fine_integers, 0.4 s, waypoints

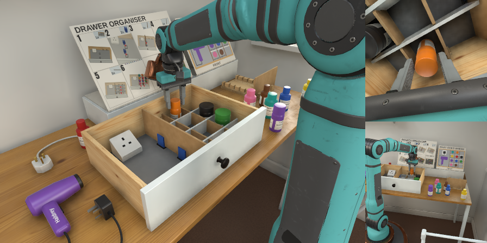R 618 104 102, 0 0 -100, -22 98 0, 46. Base. Camera -120 281 500, 82 -22 -53, -29 -96 -4
61760,10365,10214,3420,-31211,32,4636,0,0,0

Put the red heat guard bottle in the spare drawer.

61688,11708,19695,3419,-31212,32,4636,1,3,0
